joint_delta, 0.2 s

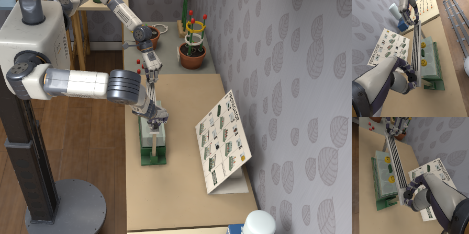R joints 103 14 -146 104 11 -16 103, 488 -17 1037, 0 0 -100, 56 83 0, 21, tips 14 28 124, 24 65 125, 6 64 125, -10 42 56, -22 42 51. L joints 63 75 -94 108 95 -30 -35, 446 295 1036, 0 0 -100, -56 83 0, 21, tips 15 -28 124, 24 -64 125, 6 -65 125, -10 -42 56, -22 -42 51. Torso joints 929. Camera 522 -1214 2295, 3 71 -71, 100 2 7

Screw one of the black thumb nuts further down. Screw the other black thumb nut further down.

R476499540540600322551485t503520494i499490497m499493497r499499501l500500500 L491472529444643410256485t502480494i499510497m500509497r500500500l500500500 T502
